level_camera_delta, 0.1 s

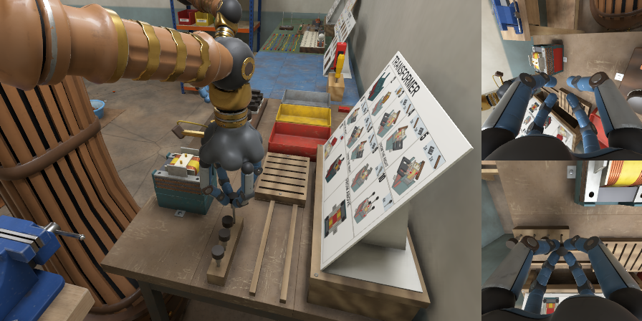R -18 421 466, 0 100 0, 86 0 51, 19, tips 0 -19 178, 20 0 178, 0 19 178, -19 0 179. L -86 337 818, -17 71 -68, -56 50 66, 35, tips 0 28 179, 27 0 179, 0 -28 179, -28 0 178. Base. Camera 542, 0 58 82, 100 0 0

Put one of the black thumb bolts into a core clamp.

R492466508500500500485t500507496i489500494m500489495r511500494 L500500500500500500501t500500500i501500500m500500500r500500500 B500500500
